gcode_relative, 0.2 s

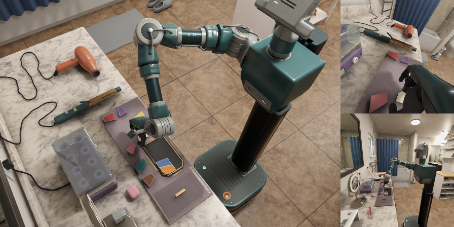R 528 -185 48, 28 -4 -96, -13 -99 1, 35, tips 15 12 111, 15 81 112, 6 43 74, -10 40 66, -21 39 60. Base. Camera 743 355 1047, -33 -46 -82, -82 57 1

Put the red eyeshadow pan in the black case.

G91 G1 X6.0 Y-22.5 Z0.3 A0.1 B0.1 C12.2 S35.7
